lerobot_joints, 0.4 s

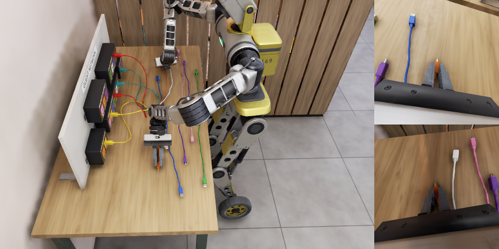R joints 86 46 -125 119 -127 103 -17, 350 -333 18, 11 -70 -71, -99 -16 0, 11. L joints 92 40 -129 103 -120 93 -25, 421 351 17, 8 70 -71, 99 -10 0, 11. Torso joints 440. Base. Camera 403 1137 1039, -9 -69 -72, -99 13 0
{"right_j1.pos": 86.4, "right_j2.pos": 46.0, "right_j3.pos": -125.0, "right_j4.pos": 119.3, "right_j5.pos": -126.6, "right_j6.pos": 102.6, "right_j7.pos": -16.7, "right_grip.pos": 10, "left_j1.pos": 91.9, "left_j2.pos": 40.3, "left_j3.pos": -128.6, "left_j4.pos": 102.6, "left_j5.pos": -119.6, "left_j6.pos": 93.3, "left_j7.pos": -24.9, "left_grip.pos": 10, "t1.pos": 439.9, "forward.pos": 0.0, "left.pos": 0.0, "turn_left.pos": 0.0}

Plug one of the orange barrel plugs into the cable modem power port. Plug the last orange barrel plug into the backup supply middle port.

{"right_j1.pos": 90.1, "right_j2.pos": 47.2, "right_j3.pos": -123.0, "right_j4.pos": 123.1, "right_j5.pos": -123.5, "right_j6.pos": 105.9, "right_j7.pos": -17.8, "right_grip.pos": 0, "left_j1.pos": 95.8, "left_j2.pos": 41.7, "left_j3.pos": -127.2, "left_j4.pos": 106.0, "left_j5.pos": -117.3, "left_j6.pos": 96.6, "left_j7.pos": -26.0, "left_grip.pos": 0, "t1.pos": 440.0, "forward.pos": 0.1, "left.pos": 0.0, "turn_left.pos": 0.0}
